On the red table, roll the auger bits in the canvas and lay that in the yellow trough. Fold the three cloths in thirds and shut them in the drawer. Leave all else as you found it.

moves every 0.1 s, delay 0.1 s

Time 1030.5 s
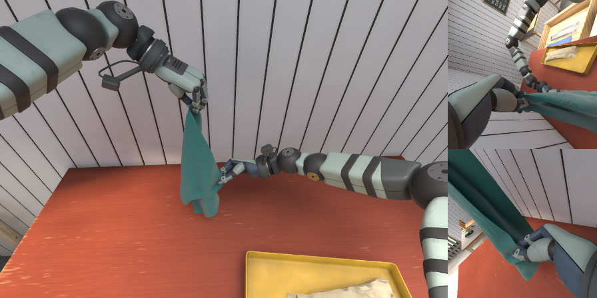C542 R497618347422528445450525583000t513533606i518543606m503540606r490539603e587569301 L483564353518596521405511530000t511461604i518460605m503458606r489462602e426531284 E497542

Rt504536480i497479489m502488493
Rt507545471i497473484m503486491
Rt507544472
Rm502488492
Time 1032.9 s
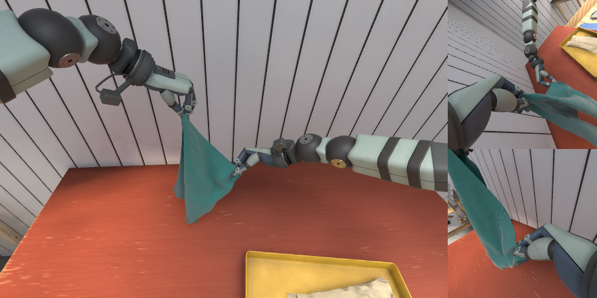C542 R508609347428556459458513590000t514537605i518543606m504537605r490539602e595552292 L477567351510599512405513471000t511460604i518459605m503459606r489462602e415528276 E497542

R509491498506501494500 L494502497496486500500
R509491498507501495500 L494502497496485500500
R509490498507502495500 L494502497496485499500
R508488498506502494500 L495503496496486497500
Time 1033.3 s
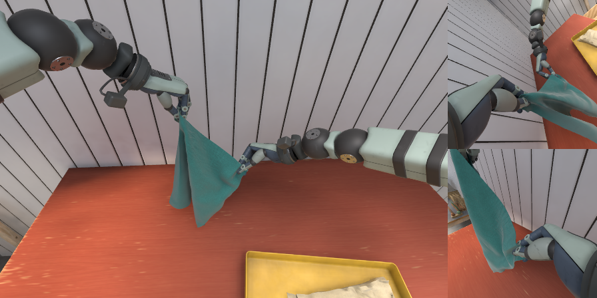C542 R512606347432565466461507592000t514537605i518543606m504537604r490539602e597547288 L474568350508599507414511451000t511460604i518458605m503459606r489462602e414527273 E497542

R506486497505502494500 L496505495497487496500
R504486497505503494500 L495506495498487495500
R504486497505503493500 L495506495498487495500
R505485497506503493500 L495505494497487495500
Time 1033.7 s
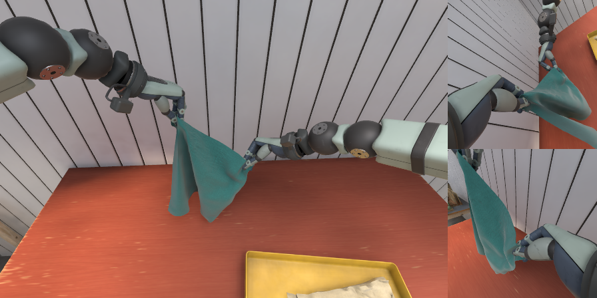C542 R515601347436573473465504594000t514537605i518543606m504536604r490539602e597541283 L472571349513599505425513435000t511460604i518458605m503459606r489462602e409528271 E497542

R505484497506503494500 L496505494497488495500
R505485497505503494500 L497505494498488495500
R505485497505503494500 L497506495498487495500
R505486497505503493500 L496506495498487495500
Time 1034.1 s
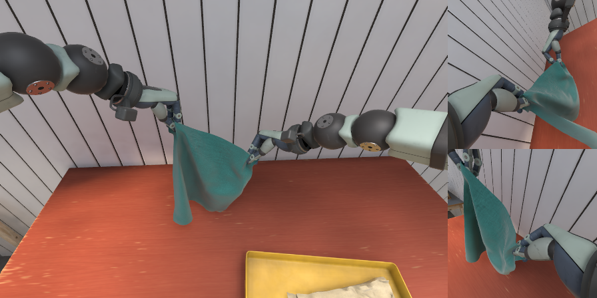C542 R517595347443580482469500595000t514537605i518543606m504536604r490539602e596535279 L471573347519598504439516422000t511460604i518458605m503459606r489462602e405530269 E497542

R505486496505503493500 L496505495497487495500
R505485497506503494500 L496505494497487495500
R505485497506503494500 L496505494498487495500
R505486497505503494500 L496505494498488495500
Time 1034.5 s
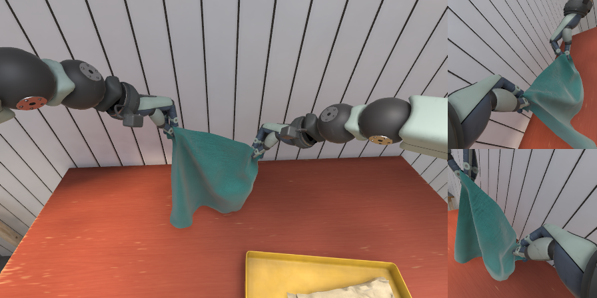C542 R520590346449586491473495596000t514537605i518543606m504536604r490539602e595530274 L470576346526597505456516412000t511460604i518458605m503459606r489462602e402531267 E497542

R505485496505503494500 L496506494498488495500
R505485496505503494500 L496506495497487495500
R505485497506503493500 L496506495497487495500e496504500
R505486497506503493500 L496505494498487495500
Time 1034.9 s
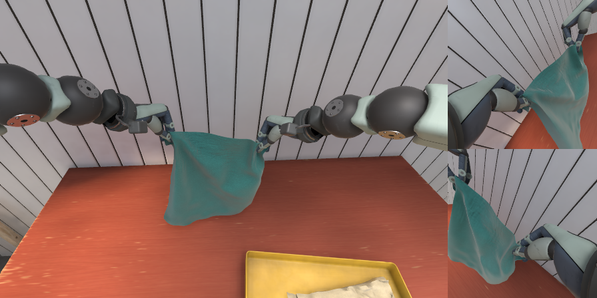C542 R522584345457590499477490597000t514537605i518543606m504535604r490539602e593525269 L469578344531595507473515405000t511460604i518458605m503459606r489462602e399532265 E497542

R505487497505502494500 L497505494498488495500
R503491497503501496500t505541473 L498503496499492497500
Li496525486
hold
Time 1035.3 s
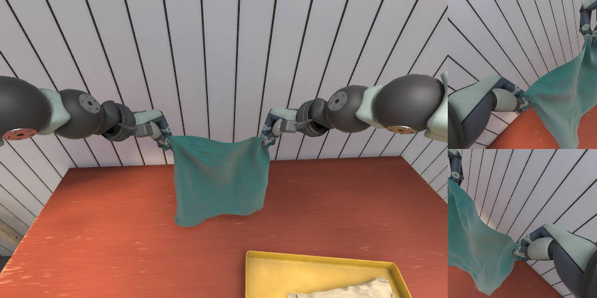C542 R524580345464593506478486597000t514537605i518543606m504535603r490539602e592522266 L468580343536593509488515402000t511460604i518458605m503460606r489462602e399533265 E497542

R500500500
hold
hold
hold
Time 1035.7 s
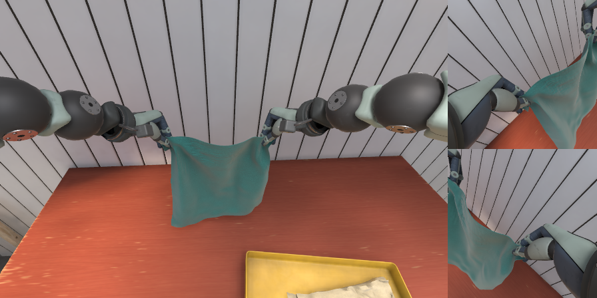C542 R524580345464593506478486597000t514537605i518543606m504535603r490539602e592522266 L468580343535593509487514402000t512460604i519458606m503460606r489462602e398533265 E497542

hold
hold
hold
hold
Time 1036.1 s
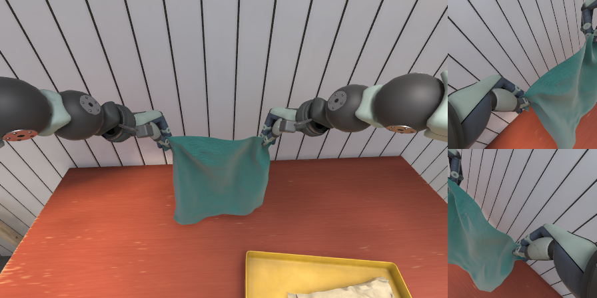C542 R524580345464593506478486597000t514537605i518543606m504535603r490539602e592522266 L468580343535593509487514402000t512460604i519458606m503460606r489462602e398533265 E497542

hold
L501500499
hold
L501499499
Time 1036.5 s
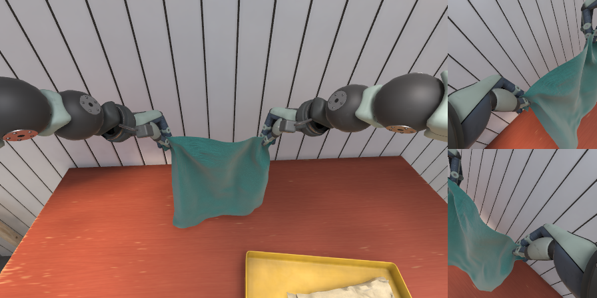C542 R524580345464593506478486597000t514537605i518543606m504535603r490539602e592522266 L468580343535593509487514402000t512460604i519458606m503460606r489462602e399533265 E497542

hold
hold
hold
hold
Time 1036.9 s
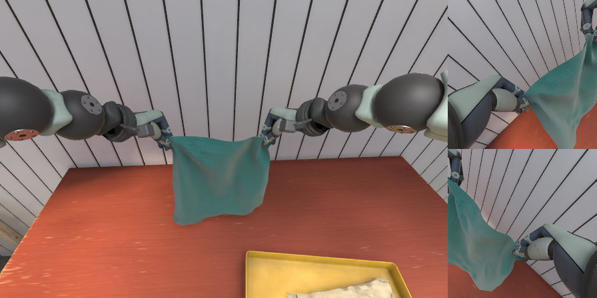C542 R524580345464593506478486597000t514537605i518543606m504535603r490539602e592522266 L468580343535593509487514402000t512460604i519458606m503460606r489462602e399533265 E497542

hold
hold
hold
hold
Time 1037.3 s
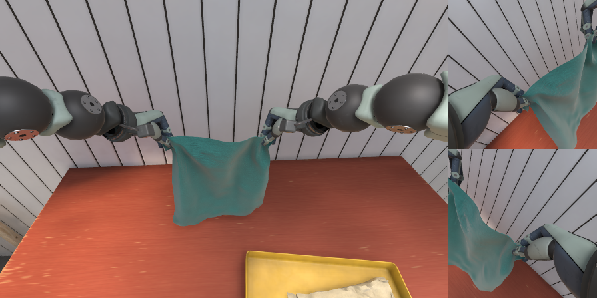C542 R524580345464593506478486597000t514537605i518543606m504535603r490539602e592522266 L468580343535593509487514402000t512460604i519458606m503460606r489462602e399533265 E497542

hold
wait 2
R501499499500501501500 L499500499
R502500499500502501500 L498500498500499499500
R503500499500502501500 L497499498499497499500
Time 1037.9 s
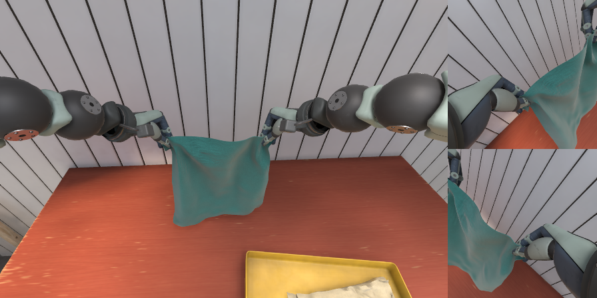C542 R524580345463593506479486597000t514537605i518543606m504535603r490539602e592522266 L468580343536593509488514402000t512460604i519458606m503460606r489462602e398533265 E497542

R503499499500503501500 L497499498499497499500
R504499499500503501500 L497499499500497498500
R504500499499503501500 L497499499500497498500
R504500499499503501500 L496499498500497498500
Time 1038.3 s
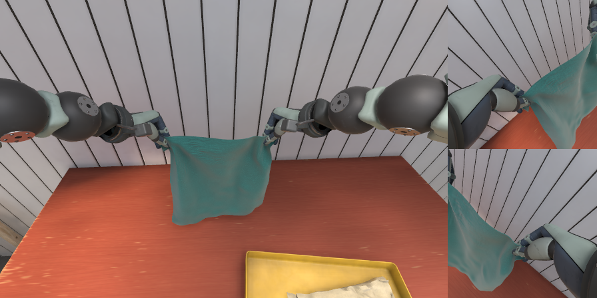C542 R525580345462592507483486598000t514537605i518543606m504535603r490539602e593523266 L466580343537592510492514401000t512460604i519458606m503460606r489462602e398533264 E497542

R503499499500503501500 L497499498500497499500
R502499498500502501500 L497499498
R502499498 L499499499500498499500
R501500499500501500500e502503503
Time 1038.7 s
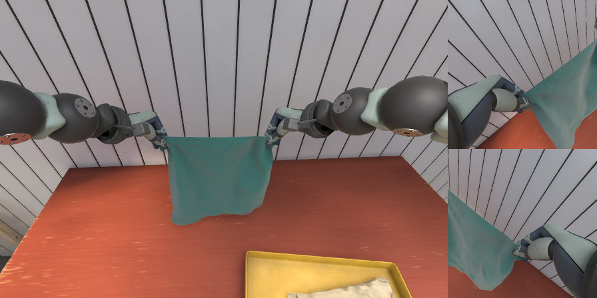C542 R526580345461592507486486598000t514537605i518543606m504535603r490539602e593523265 L465580343538592511496514401000t512460604i519458606m503460606r489462602e397533264 E497542

L500500499
hold
hold
hold
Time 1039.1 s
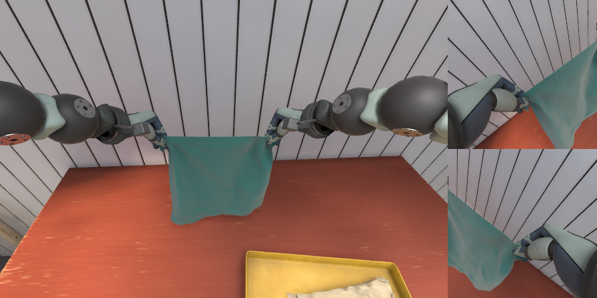C542 R526580346461592508487486598000t514537605i518543606m504535603r490539602e594523266 L465580343538592511496514401000t512460604i519458606m503460606r489462602e397533263 E497542

L500499498500500500500
hold
hold
hold
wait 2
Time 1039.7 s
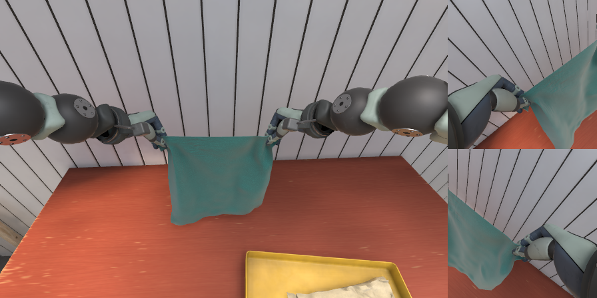C542 R526580346461592508487486598000t514537605i518543606m504535603r490539602e594523266 L465580343538592511496514401000t512460604i519458606m503460606r489462602e397533263 E497542

hold
hold
R501498499500502500500 L500498499
R501497499500504501500 L500497499500499500500
R500495499500506501500 L500495499499498500500
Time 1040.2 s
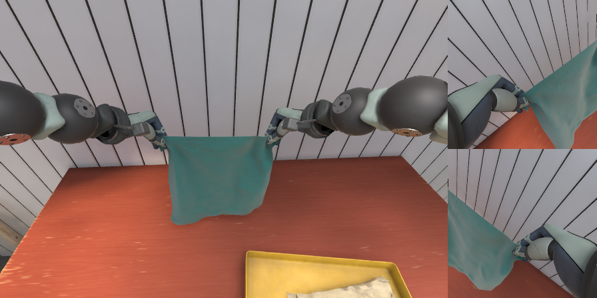C542 R527580346461592508489486598000t514537605i518543606m504535603r490539602e593523265 L465580343538592511496514401000t512460604i519458606m503460606r489462602e397533263 E497542

R499494499499508500500 L500494500499497500500
R499494499499509500500 L500494500499497500500
R500494499499509500500 L500494500499497500500
R500494500499508500500 L500495500499497500500
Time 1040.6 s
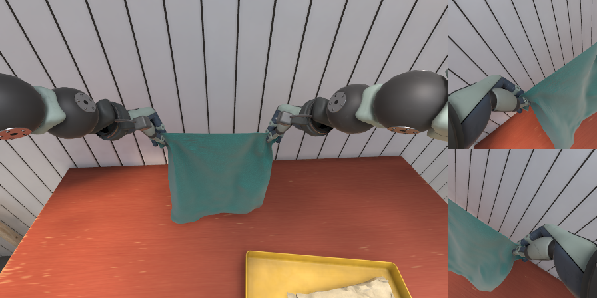C542 R526578346462592511500488599000t514537605i519543606m504535603r490539602e590520264 L465578343538592511500512401000t512460604i519458606m503460606r489462602e399531264 E497542

R500494500499508500500 L500495500499497500500
R500495500499508500500 L500495500
R500495499500507500500e493497503 L500495500500498500500
R500496499500506500500e497500505 L500496499500498500500
